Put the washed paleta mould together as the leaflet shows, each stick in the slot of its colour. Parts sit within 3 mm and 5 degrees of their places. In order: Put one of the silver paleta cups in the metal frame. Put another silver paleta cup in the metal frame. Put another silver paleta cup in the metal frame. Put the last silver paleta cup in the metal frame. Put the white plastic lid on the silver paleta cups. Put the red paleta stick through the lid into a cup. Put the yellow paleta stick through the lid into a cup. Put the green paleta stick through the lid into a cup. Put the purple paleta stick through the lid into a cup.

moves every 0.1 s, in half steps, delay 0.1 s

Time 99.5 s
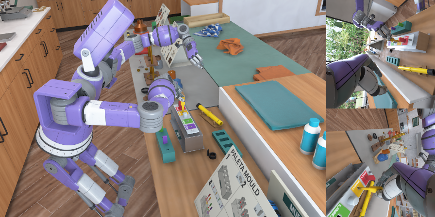C532 R510681564560579512478502597007t515536624i523558625m506558625r490542559e477638462 L542658613563576485524500597016t515475625i515431625m506457574r490460566e449627637

R500536500
R498548500e494542500
R498548500e489554501
R500540498t500505498i500499500e489544501
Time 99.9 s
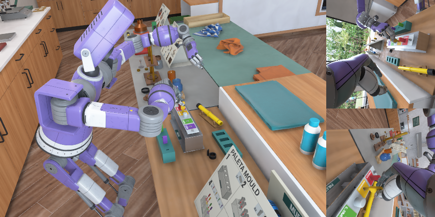C532 R510689564560579512478502597007t515536624i523558625m506558625r490542559e477643462 L542658613563577485523500597016t515475625i515431625m506457574r490460566e449627637

R502524499t500504499
R500514500t500501500i500499500m500499500
Rt500499500i500500499m500501500
Rt500499500i500501500m500502500
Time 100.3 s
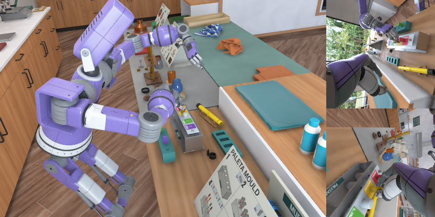C532 R510693563560579512478502597008t515536625i523559625m506558625r490542559e475649462 L542658613563576485523500597016t515475625i515431625m506457574r490460566e449627637

R500500500t500498500i500502500m500502500
Rt500497500i500503500m500503500
Rt500494500i500506500m500505500r500500501
Ri500504500r500499504
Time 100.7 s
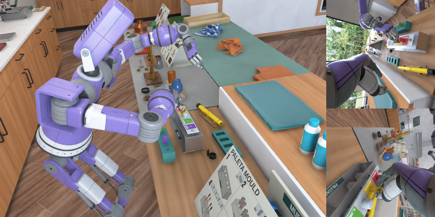C532 R510694563560579512478502597013t514533624i523561625m506561625r490542559e475649462 L542658613563576485524500597016t515475625i515431625m506457574r490460566e449627637

Rm500503500r500499505
Ri500501500r500499505
Rr500499503
Rr500499502
